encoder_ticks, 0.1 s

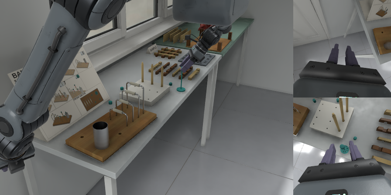R joints 34 91 -118 120 29 -9 -126, 227 -383 932, 56 28 -78, 46 -89 0, 44. L joints 63 98 -119 94 2 18 -113, 341 575 977, 58 -27 -77, -42 -91 0, 25. Torso joints 598. Base. Camera -256 928 1483, 42 -78 -46, -88 -47 0
2431,3079,707,3410,2373,1943,611,44,2766,3159,692,3123,2072,2251,758,25,598,0,0,2048

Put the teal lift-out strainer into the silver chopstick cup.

2432,3057,711,3394,2373,1934,620,44,2766,3159,692,3123,2073,2252,759,26,598,0,0,2048
